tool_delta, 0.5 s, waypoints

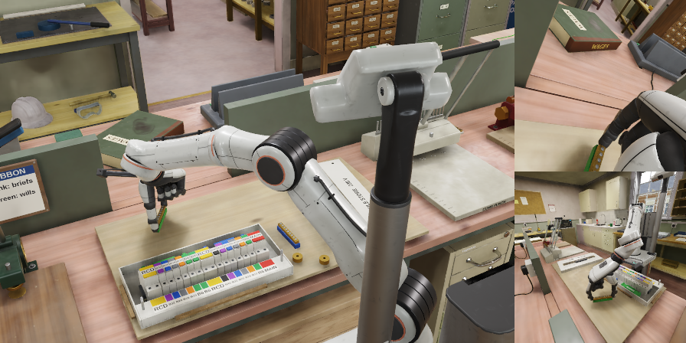R -299 930 1272, 0 100 0, 9 0 100, 60, tips 21 8 177, 21 117 178, 9 62 94, -14 58 84, -30 58 76. Base. Camera 1009, -1 53 85, 100 3 0

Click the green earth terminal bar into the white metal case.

R487453479501500436486t501515500i501485499m500501496r500502496l500502496 B500500500
